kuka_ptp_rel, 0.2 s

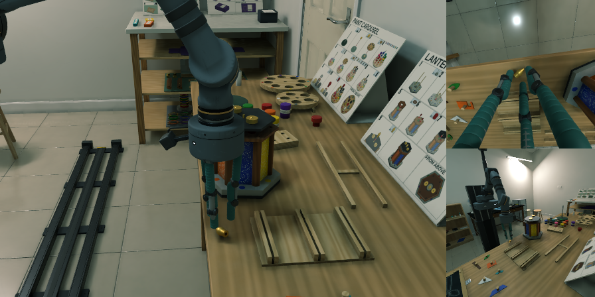R joints -7 14 59 91 -11 34 -49, 632 -38 867, 2 -2 -100, -57 82 -3, 32. Torso joints 849. Base. Camera 569 -766 1360, 9 90 -43, 100 -10 0

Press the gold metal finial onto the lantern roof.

PTP_REL {A1 0.03, A2 -0.05, A3 0.23, A4 -0.30, A5 -0.03, A6 0.09, A7 0.01}
